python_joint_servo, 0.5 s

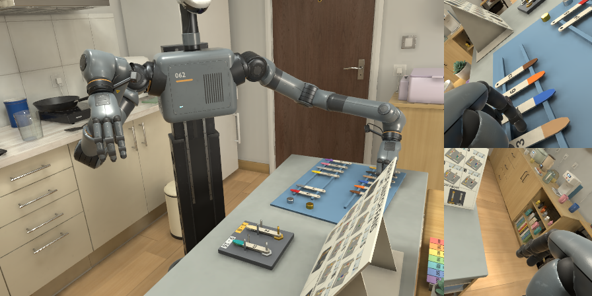R joints 19 38 9 138 41 -115 28, 480 -301 325, 0 0 -100, 100 0 0, 96, tips 17 -13 122, 29 106 123, 6 107 125, -18 107 121. L joints -12 58 17 80 94 -73 -71, 402 582 25, 0 0 -100, -72 69 0, 15, tips 17 -25 124, 25 -68 124, 6 -44 75, -13 -40 66. Torso joints 706. Base. Camera 1334 -259 596, -91 24 -34, 28 96 -7
right.servo_j([0.335, 0.669, 0.154, 2.401, 0.716, -1.999, 0.497])
right.gripper.move(0.096)
right.move_thumb(0.017, -0.013, 0.122)
right.move_index(0.029, 0.106, 0.123)
right.move_middle(0.006, 0.107, 0.125)
right.move_ring(-0.018, 0.107, 0.121)
left.servo_j([-0.212, 1.010, 0.298, 1.396, 1.633, -1.276, -1.237])
left.gripper.move(0.015)
left.move_thumb(0.017, -0.025, 0.124)
left.move_index(0.025, -0.068, 0.124)
left.move_middle(0.006, -0.044, 0.075)
left.move_ring(-0.013, -0.040, 0.066)
torso.move(0.706)
base.move(0.000, 0.000, 0.000)

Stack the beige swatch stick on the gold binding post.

right.servo_j([0.336, 0.669, 0.153, 2.400, 0.715, -1.999, 0.498])
left.servo_j([-0.215, 1.010, 0.301, 1.395, 1.634, -1.277, -1.241])
left.gripper.move(0.007)
left.move_thumb(0.017, -0.031, 0.124)
left.move_index(0.025, -0.065, 0.125)
